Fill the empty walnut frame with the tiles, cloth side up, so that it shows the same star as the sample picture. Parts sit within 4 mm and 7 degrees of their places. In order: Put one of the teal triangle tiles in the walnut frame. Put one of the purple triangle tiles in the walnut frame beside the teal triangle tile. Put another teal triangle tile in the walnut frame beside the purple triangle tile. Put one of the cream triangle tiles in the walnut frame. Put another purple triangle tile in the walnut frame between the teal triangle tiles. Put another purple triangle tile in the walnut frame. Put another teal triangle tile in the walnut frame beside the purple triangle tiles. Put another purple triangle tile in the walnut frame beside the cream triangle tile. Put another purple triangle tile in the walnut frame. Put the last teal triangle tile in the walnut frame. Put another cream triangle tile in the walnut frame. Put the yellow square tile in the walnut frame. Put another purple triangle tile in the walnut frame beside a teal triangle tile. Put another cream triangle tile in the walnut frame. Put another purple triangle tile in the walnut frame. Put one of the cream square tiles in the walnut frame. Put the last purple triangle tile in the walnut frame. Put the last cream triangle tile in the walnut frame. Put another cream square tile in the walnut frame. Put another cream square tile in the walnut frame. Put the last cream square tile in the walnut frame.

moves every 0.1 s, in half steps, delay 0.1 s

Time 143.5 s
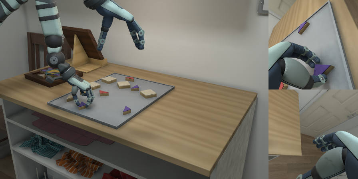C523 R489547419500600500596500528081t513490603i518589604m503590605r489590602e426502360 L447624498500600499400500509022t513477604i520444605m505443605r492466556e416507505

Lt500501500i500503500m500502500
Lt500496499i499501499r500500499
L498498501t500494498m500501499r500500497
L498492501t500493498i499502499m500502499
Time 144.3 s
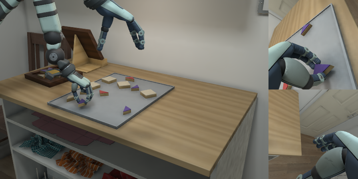C523 R489547419500600500596500528081t513490603i518589604m503590605r489590602e426502360 L447620498500600499400500509017t513475604i520446605m505445605r492466552e413504505

L497468555501514498500
L486478585499518498500
L473484602499516498500r500499499
L461490607499514498500
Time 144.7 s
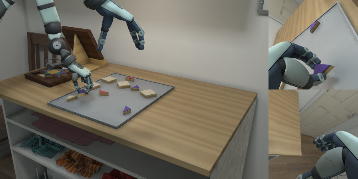C523 R489547419500600500596500528081t513490603i518589604m503590605r489590602e426502360 L446614511501600499402502519017t513475604i520446605m505445605r492466551e406499520

L454490603501514496500
L449492598501514496500
L445494597499512496500
L440496593499512496500
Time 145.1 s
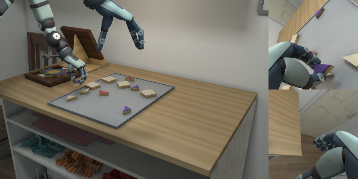C523 R489547419500600500596500528081t513490603i518589604m503590605r489590602e426502360 L438613531504600499404504527017t513475604i520446605m505445605r492465550e391501542

L434496591499512498500
L431496588499512498500
L428498585499512496500
L424498582499510496500
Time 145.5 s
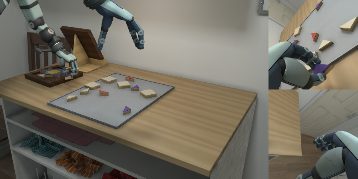C523 R489547419500600500596500528081t513490603i518589604m503590605r489590602e426502360 L423612553507600497407507536017t513475604i520446605m505445605r492465550e376503554

L422498577499510496500e471520523
L418500574497512495500e476524524
L415502573497514495500e475534530
L413502571498514493500e467542534
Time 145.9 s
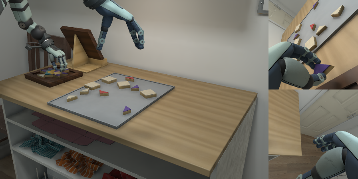C523 R489547419500600500596500528081t513490603i518589604m503590605r489590602e426502360 L406612570510599495411511544017t513475604i520446605m505445605r492465550e367507559

L410504566496516493500e465550536
L410506560496518493500e456560537
L417510549494518492500e443564534
L435514529494516492500
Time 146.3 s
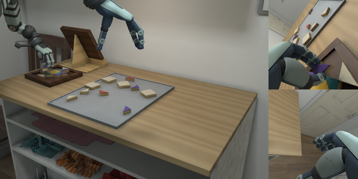C523 R489547419500600500596500528081t513490603i518589604m503590605r489590602e426502360 L390612583514599492417517553017t513475604i520446605m505445605r492465550e359517567

L457518511496514493500
L479512500497508495500
hold
hold
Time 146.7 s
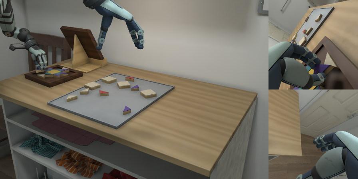C523 R489547419500600500596500528081t513490603i518589604m503590605r489590602e426502360 L380616587518597486424523560017t513475604i520446605m505445605r492465550e350527571

hold
hold
hold
L501496498
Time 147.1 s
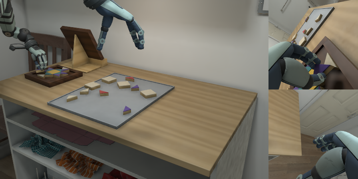C523 R489547419500600500596500528081t513490603i518589604m503590605r489590602e426502360 L380616587518597486423523560017t513475604i520446605m505445605r492465550e350528571

L501496496
hold
hold
hold
L497504497502500501500
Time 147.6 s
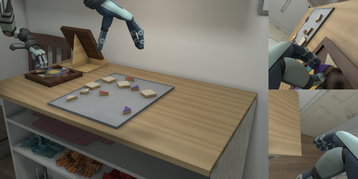C523 R489547419500600500596500528081t513490603i518589604m503590605r489590602e426502360 L381615586518597486423523560017t513475604i520446605m505445605r492465550e350527571

L497508497
L499512496502500501500
L501512498
L501510498
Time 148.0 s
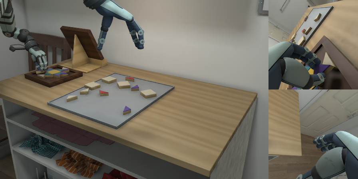C523 R489547419500600500596500528081t513490603i518589604m503590605r489590602e426502360 L380617586518598487423522560017t513475604i520446605m505445605r492465550e351528571

L501506498
L501502496
L501500496
L499500498
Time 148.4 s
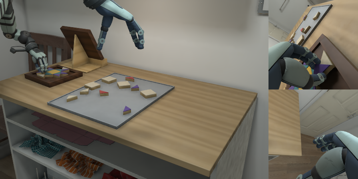C523 R489547419500600500596500528081t513490603i518589604m503590605r489590602e426502360 L381619586518598487423522560017t513475604i520446605m505445605r492465550e351529572

L499500498t501496499i500502500
L499500498t500499500i500501500m500501500
L499500498t500501500i500499500m500499500
hold
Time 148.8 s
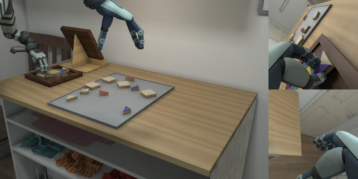C523 R489547419500600500596500528081t513490603i518589604m503590605r489590602e426502360 L381620586518598487423522560018t513476604i520445605m505445605r492465550e351529572

Lt500501500i500499500m500499500
Lt500501500i500499500m500499500
Lt500503500i500497500m500497500
hold
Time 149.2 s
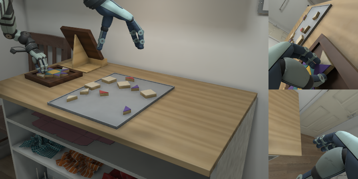C523 R489547419500600500596500528081t513490603i518589604m503590605r489590602e426502360 L381620586518598487423522560020t513477604i520444605m505444605r492465550e351529572

Lr500500501
Li500499500m500499500r500501503
Lt500501500i500499500m500499500r500501504
Lr500501504
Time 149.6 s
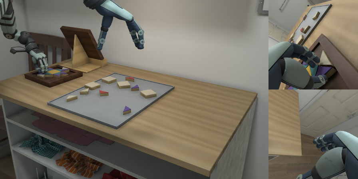C523 R489547419500600500596500528081t513490603i518589604m503590605r489590602e426502360 L381620586518598487423522560026t512480604i520442605m505441605r492465551e351529572

hold
L502498494
L507496491r500500501
L507496491
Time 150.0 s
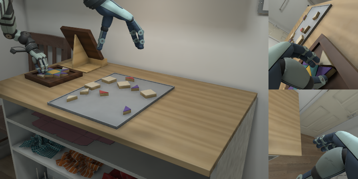C523 R489547419500600500596500528081t513490603i518589604m503590605r489590602e426502360 L381620586518598487423522560027t512480604i520441605m505440605r492466555e351529572

L504498493
hold
hold
L498498499
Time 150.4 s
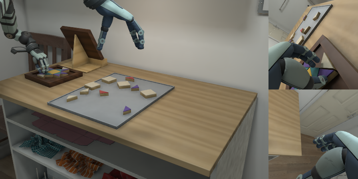C523 R489547419500600500596500528081t513490603i518589604m503590605r489590602e426502360 L382620585518598487423522560027t512480604i520441605m505440605r492466555e353528571

Lt500501500
hold
L496492499
L496484501
L496476501
L501474496502500501500t500501500i500499500m500499500
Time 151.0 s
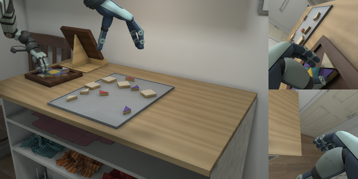C523 R489547419500600500596500528081t513490603i518589604m503590605r489590602e426502360 L382618585518598487423522560028t512481604i520441605m505440605r492466555e352527571

L520472481503500505500
L544472463506502508500i500499500
L568478444508502509500
L582486432508502509500
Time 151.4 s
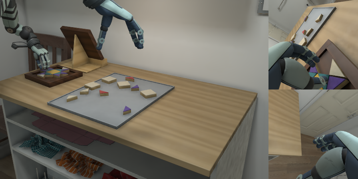C523 R489547419500600500596500528081t513490603i518589604m503590605r489590602e426502360 L386613582515598489423518561030t512482604i520440605m505439605r492466555e359520568

L585492429505502510500
L585496429506500508500
L585500429507500506500
L585502429505502505500
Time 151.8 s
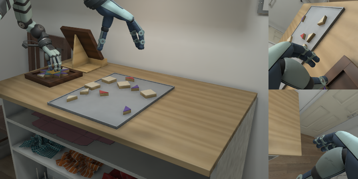C523 R489547419500600500596500528081t513490603i518589604m503590605r489590602e426502360 L404611567508600494422510562030t512482604i520440605m505439605r492466555e377510559

L587502429503502505500
L585504429503502505500
L585506429503500505500
L584508432503500503500
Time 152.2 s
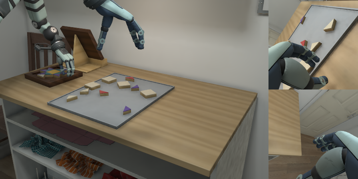C523 R489547419500600500596500528081t513490603i518589604m503590605r489590602e426502360 L423613552503600497423504564030t512482604i520440605m505439605r492466555e390506549

L579512435503502503500
L573514440
L557518454502500501500
L538520467502500501500
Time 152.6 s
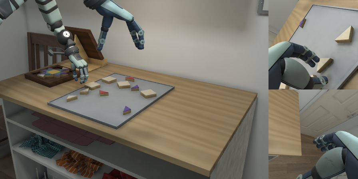C523 R489547419500600500596500528081t513490603i518589604m503590605r489590602e426502360 L438615540501600499424501564030t512482604i520440605m505439605r492466555e402507540

L519512485
hold
hold
hold
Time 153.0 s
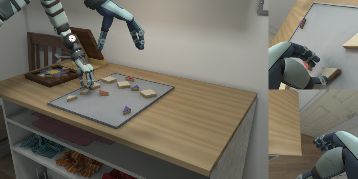C523 R489547419500600500596500528081t513490603i518589604m503590605r489590602e426502360 L445618534500600500423500564030t512482604i520440605m505439605r492466555e406509537

hold
hold
hold
L498500501
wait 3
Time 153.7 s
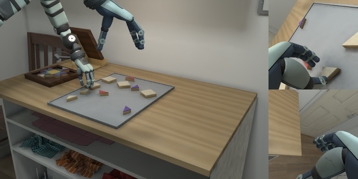C523 R489547419500600500596500528081t513490603i518589604m503590605r489590602e426502360 L445618534500600500423500564030t512482604i520440605m505439605r492466555e406510538

L498510499
L498520499
L498524499
L498520499t500499500i500501500m500502500
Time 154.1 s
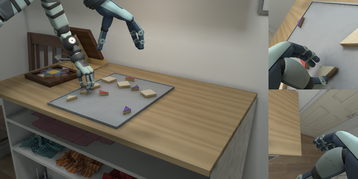C523 R489547419500600500596500528081t513490603i518589604m503590605r489590602e426502360 L445621534500600500423500564030t512482604i520440605m505439605r492466555e407511538

L498514499t501497500
L498510499t501494499i500503499m500503499r500500498
Lt500499500i500501500m500501500r499500500
Lr500500501
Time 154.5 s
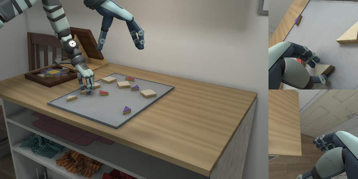C523 R489547419500600500596500528081t513490603i518589604m503590605r489590602e426502360 L445624534500600500423500564024t513478604i520442605m505442605r492466554e408514540

Lr500500501
Lt500498500i500502500m500503500
Lt500494500i500506500m500505500
Lt500491500i500509500m500505500
Lt500496500i500505500m500505500
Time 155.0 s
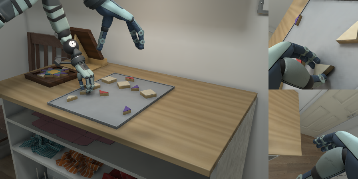C523 R489547419500600500596500528081t513490603i518589604m503590605r489590602e426502360 L445624534500600500423500564019t513477604i520445605m505445605r492466555e408514540

Lt500499499i500500499m500502499
Lt501495498i499501499m500503498r500500498
L498496499
L498488499r500500497
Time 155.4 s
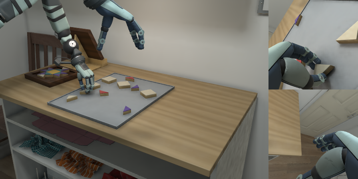C523 R489547419500600500596500528081t513490603i518589604m503590605r489590602e426502360 L445624534500600500423500564018t513476604i520446605m505446605r492466554e408514540

L498476499t500496500m500502500
L496466499r500500498
L489464509r500499498
L474466526t500496499m500503499
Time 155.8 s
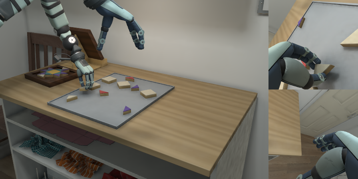C523 R489547419500600500596500528081t513490603i518589604m503590605r489590602e426502360 L445619534500600500423500564018t513476605i520446605m505446606r492466552e407511538

L456474546
L439480562
L429486573
L429490573
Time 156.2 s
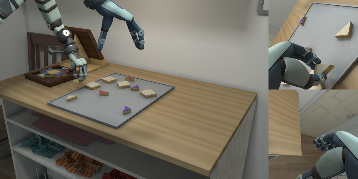C523 R489547419500600500596500528081t513490603i518589604m503590605r489590602e426502360 L435614545500600500423500564018t513476605i520446605m505446605r492465551e399507542

L429492573500498500500
L429494573
L429496575
L429496575
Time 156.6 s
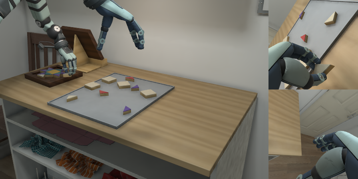C523 R489547419500600500596500528081t513490603i518589604m503590605r489590602e426502360 L420612561501600500423501564018t513476605i520446605m505446605r492465551e389507551

L429496573
L427498573500498500500
L427500573
L429500573
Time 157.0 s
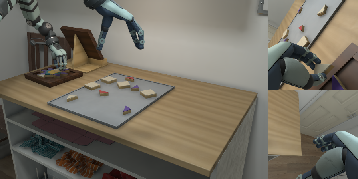C523 R489547419500600500596500528081t513490603i518589604m503590605r489590602e426502360 L407612576501600500423501563018t513476605i520446605m505446605r492465551e379511559

L429502573
L430504571
L432506570
L438508565500498500500
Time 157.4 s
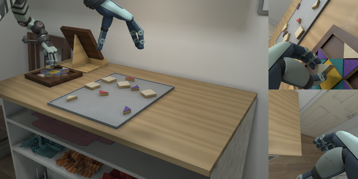C523 R489547419500600500596500528081t513490603i518589604m503590605r489590602e426502360 L390613594501600500422501563018t513476605i520446605m505446605r492465551e366518567

L448512552
L460514538502498501500
L477512523
L490506507
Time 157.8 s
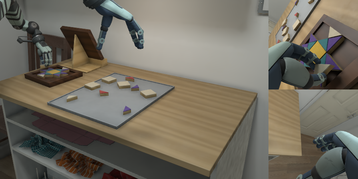C523 R489547419500600500596500528081t513490603i518589604m503590605r489590602e426502360 L380616605501600500422501562018t513476605i520446605m505446605r492465551e355528572

hold
Lt499496499
hold
hold
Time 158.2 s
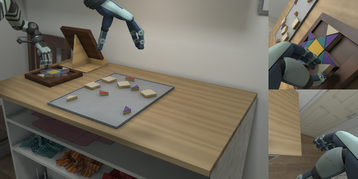C523 R489547419500600500596500528081t513490603i518589604m503590605r489590602e426502360 L380616605501600500421500562018t513476604i520446605m505446605r492465551e353530572

hold
L499496498
L499496496
hold
hold
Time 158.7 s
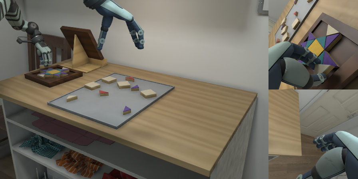C523 R489547419500600500596500528081t513490603i518589604m503590605r489590602e426502360 L380616605501600500421500562018t512476604i520446605m505446605r492465551e354529572

hold
L498504499498498499500
L498510499497498497500
L498512499497498497500
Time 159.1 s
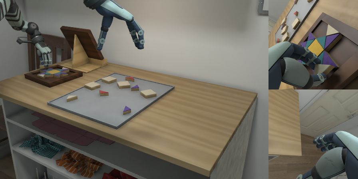C523 R489547419500600500596500528081t513490603i518589604m503590605r489590602e426502360 L380617605501600500421501561018t512476604i520446605m505446605r492465551e353530572

L499512498
L501508496
L504504493
L504496495
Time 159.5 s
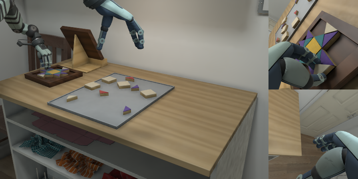C523 R489547419500600500596500528081t513490603i518589604m503590605r489590602e426502360 L380619605502600498421502561018t512476604i520446605m505446605r492465551e352533573

L499492496
hold
L497498497t500497499i500501500m500502499
Lt500499500m500501500
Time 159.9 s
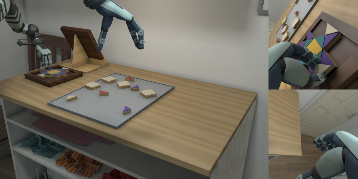C523 R489547419500600500596500528081t513490603i518589604m503590605r489590602e426502360 L380619604502600498421502561018t512476604i520446605m505446605r492465551e352532573

L497500497t500501500i500499500m500499500
hold
Lt500501500i500498500m500499500
Lt500501500m500499500
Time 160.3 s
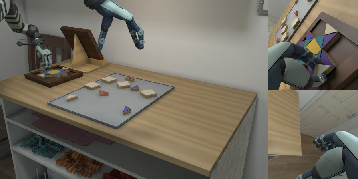C523 R489547419500600500596500528081t513490603i518589604m503590605r489590602e426502360 L380619604502600498421502561020t512477605i520445605m505445606r492465551e352532573

Lt500503500i500497500m500497500
Lt500504500i500497500m500496500
Lt500503500r500500502
Lr500501503
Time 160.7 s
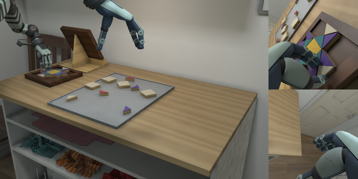C523 R489547419500600500596500528081t513490603i518589604m503590605r489590602e426502360 L380619604502600498421502561026t512480605i520442605m505442606r492465551e352532573

Lt501500500i500499500r500501504
hold
hold
Lr500500501
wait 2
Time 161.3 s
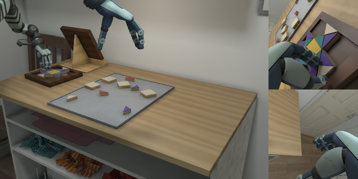C523 R489547419500600500596500528081t513490603i518589604m503590605r489590602e426502360 L380619604502600498421502561028t513481605i520440605m505441606r492466555e352532573

L499490498
L499484498
L499478498
L503474497t500501500i500499500m500499500
L525472486
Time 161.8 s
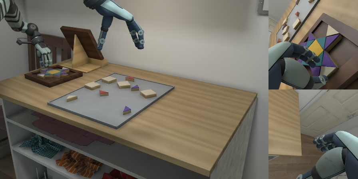C523 R489547419500600500596500528081t513490603i518589604m503590605r489590602e426502360 L380617604502600498421502561028t513481605i520440605m505441606r492466555e352531572

L549474474
L575480463502498501500
L592484455
L597488453500498500500
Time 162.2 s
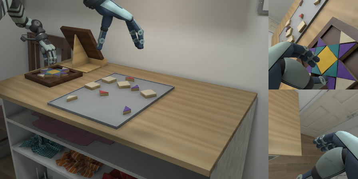C523 R489547419500600500596500528081t513490603i518589604m503590605r489590602e426502360 L390612600502600499420502560030t513482605i520439605m505440606r492466555e360523570

L597492453500498500500
L599494453
L599494453502498501500
L599494453
